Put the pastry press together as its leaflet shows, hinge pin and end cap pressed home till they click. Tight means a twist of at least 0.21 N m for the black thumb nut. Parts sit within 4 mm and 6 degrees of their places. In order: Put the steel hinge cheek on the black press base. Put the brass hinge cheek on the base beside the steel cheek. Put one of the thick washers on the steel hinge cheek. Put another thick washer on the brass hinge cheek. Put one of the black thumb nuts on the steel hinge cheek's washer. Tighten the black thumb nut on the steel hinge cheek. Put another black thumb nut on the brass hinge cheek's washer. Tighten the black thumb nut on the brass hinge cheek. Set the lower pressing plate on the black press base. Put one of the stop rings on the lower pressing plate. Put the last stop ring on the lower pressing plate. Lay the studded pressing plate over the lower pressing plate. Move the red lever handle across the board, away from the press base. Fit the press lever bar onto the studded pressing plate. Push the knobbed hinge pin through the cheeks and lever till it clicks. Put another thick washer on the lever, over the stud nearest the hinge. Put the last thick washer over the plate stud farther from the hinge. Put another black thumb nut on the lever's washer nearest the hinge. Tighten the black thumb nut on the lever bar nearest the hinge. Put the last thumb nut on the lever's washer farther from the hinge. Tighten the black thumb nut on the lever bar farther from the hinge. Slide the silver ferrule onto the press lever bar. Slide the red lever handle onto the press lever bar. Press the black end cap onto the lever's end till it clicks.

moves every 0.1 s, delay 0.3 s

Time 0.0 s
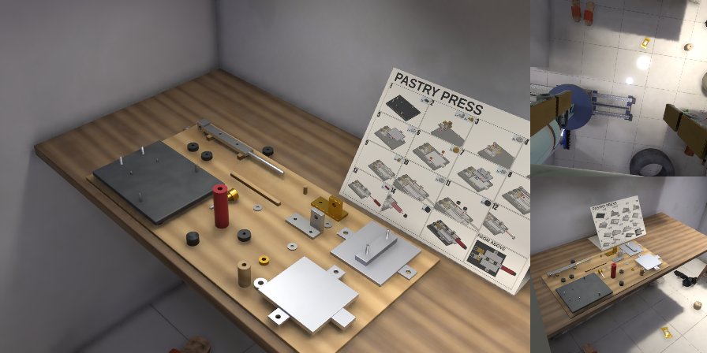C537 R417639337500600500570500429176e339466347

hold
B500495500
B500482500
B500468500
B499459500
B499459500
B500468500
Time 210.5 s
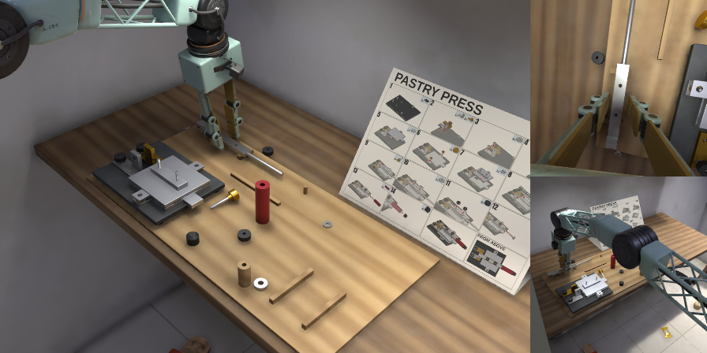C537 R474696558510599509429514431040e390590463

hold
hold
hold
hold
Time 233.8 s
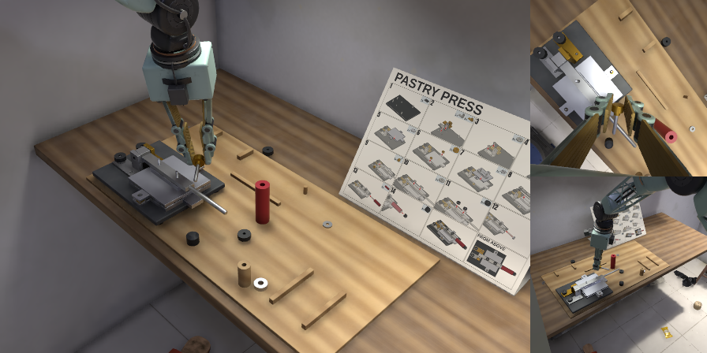C537 R462675509509599512599491504024e385524432

R463500503489453498500
R463500504489453499500
R463500503489453499500
R463500503489453500500
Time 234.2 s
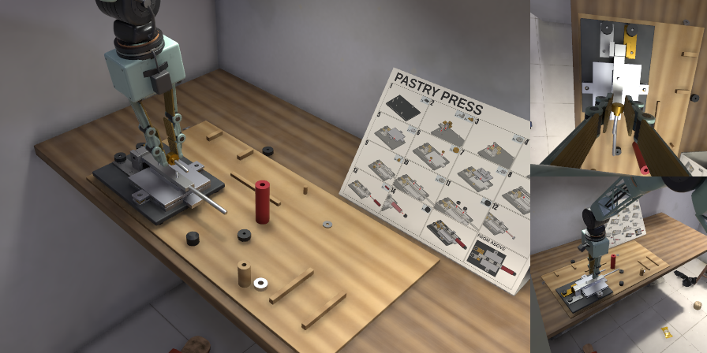C537 R446675510510599505570489570024e375518437

R463500503489453502500
R463500503489454503500
R464501503490455503500
R467505503490459503500
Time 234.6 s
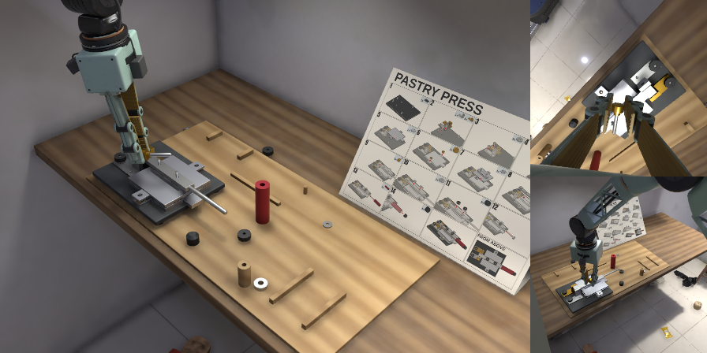C537 R430675511512599497506502600024e365515443

R473512502491466503500
R483522502494478503500
R491527501498489502500
R497523501500496502500
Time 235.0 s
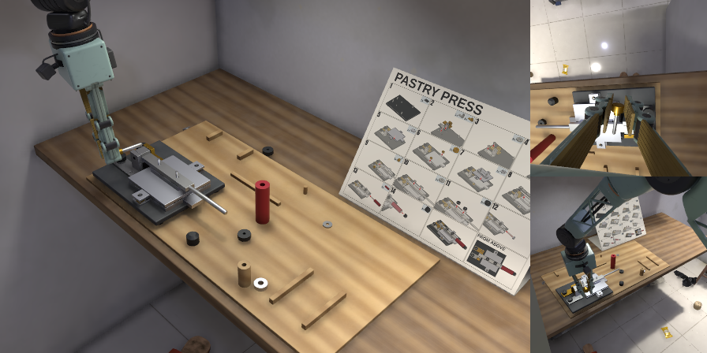C537 R415677513513599490444516581024e356513448

R499514500
R500505500
R500502500
hold
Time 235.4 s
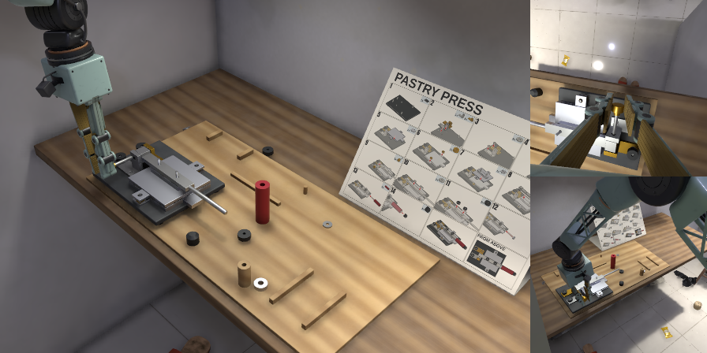C537 R411687513512598488431517570024e356519453

hold
R501500500
R502500500
hold
R502500501
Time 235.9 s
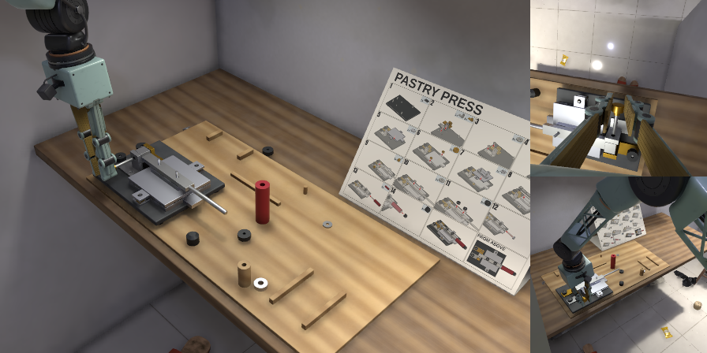C537 R411688513512599488431517571024e356520453

R503500503
R503500504
R503500504
R504499503500500499500
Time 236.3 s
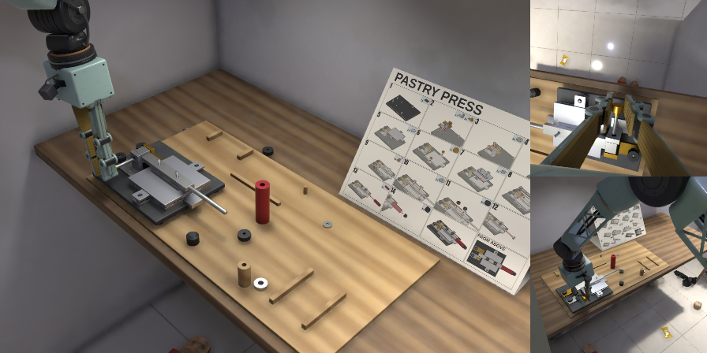C537 R412688513512599488431517571024e357520453

R504499503
R503499504
R503500504
R503500503
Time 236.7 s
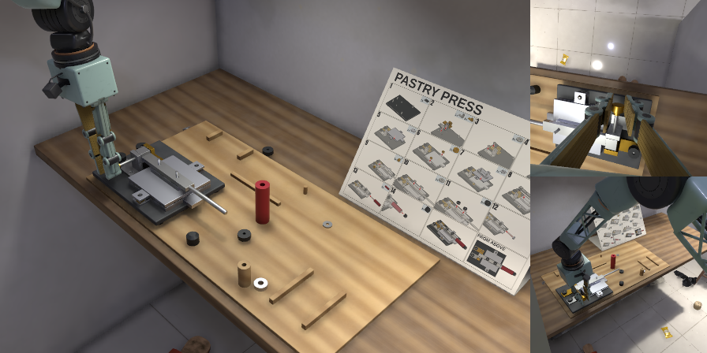C537 R413688515512599488431517571024e358522454

R503500502
hold
hold
hold
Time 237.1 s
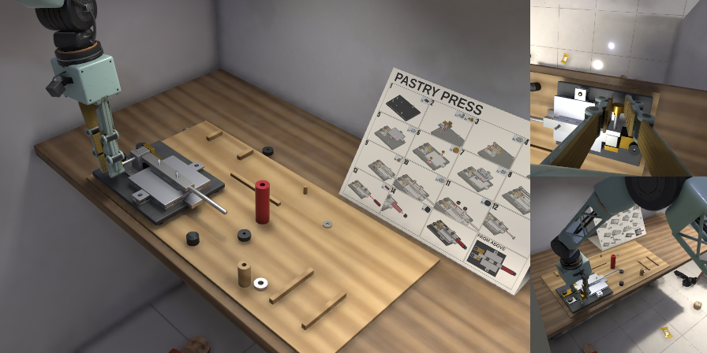C537 R415688516512598488431517571024e358523455

R500500500500500500500
hold
R501500501
R502500502
R504500504
R505500505
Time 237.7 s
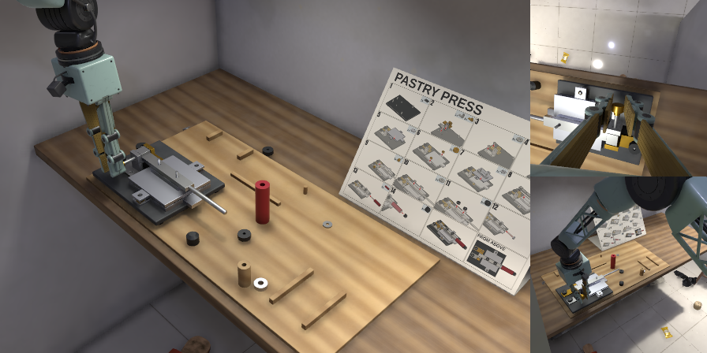C537 R415688516513599488431517570024e358523455

R507500507
R507500507
R508500507
R509500508
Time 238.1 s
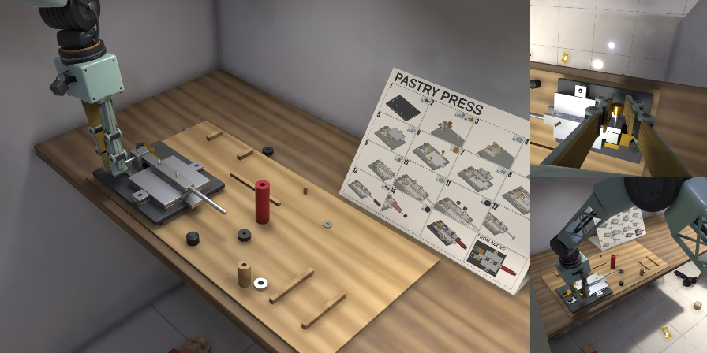C537 R416688518512599488431517570024e359524455

R509500508
R508500507
R507500507
R506500506
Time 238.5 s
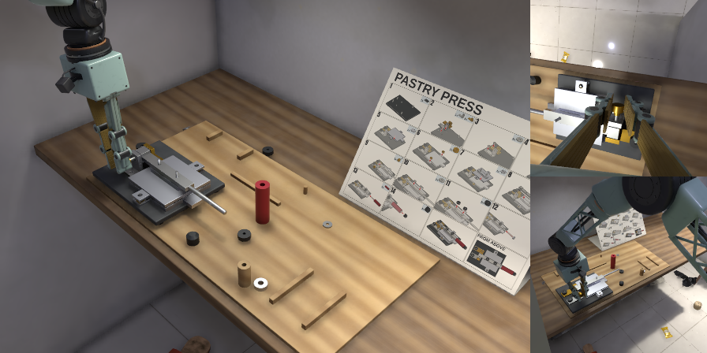C537 R418688519512598487431517570024e360526456

R505500505
hold
hold
R505500504
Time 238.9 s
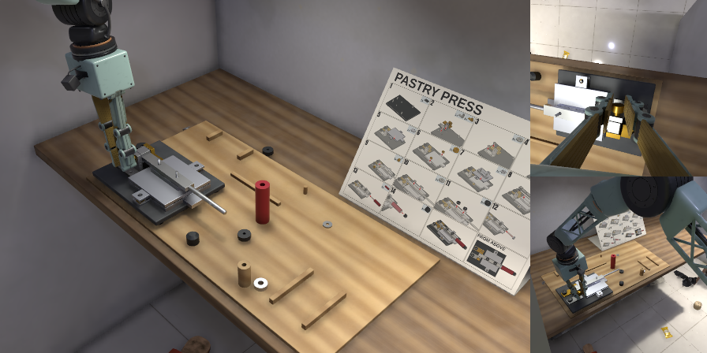C537 R420688521512598487431517570024e361528457

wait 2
R503500503
R502500502
R501500501
R500500499
R499500499
R499500498
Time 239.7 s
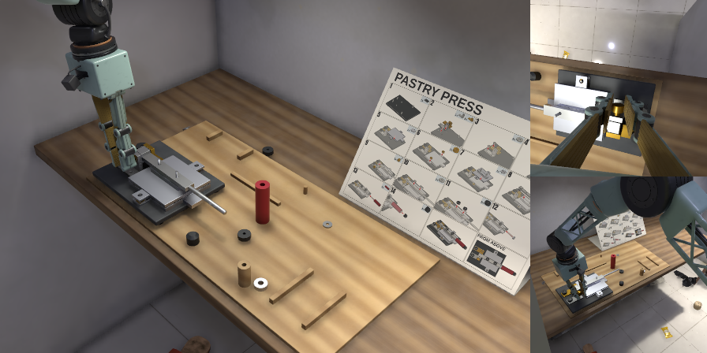C537 R420688522512598487431517570024e361528457

hold
hold
R499500498500500500510
hold
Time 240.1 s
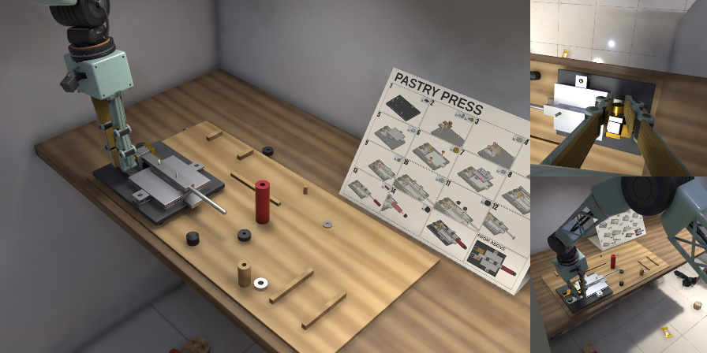C537 R420688521513599489431517570024e360527456

hold
hold
hold
hold
hold
